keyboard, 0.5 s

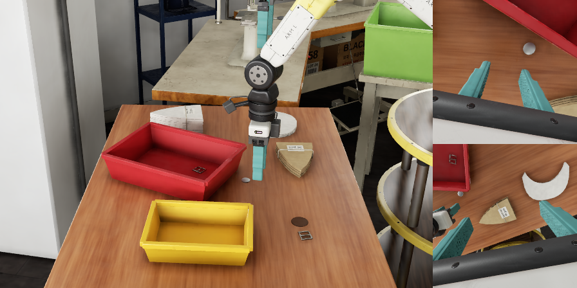R 131 443 1506, 0 100 0, 20 0 98, 110. L 113 717 1279, 0 100 0, 19 0 98, 49. Camera 777, 0 45 89, 100 -1 0

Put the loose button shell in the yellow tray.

L> a10 f7 w16 e6
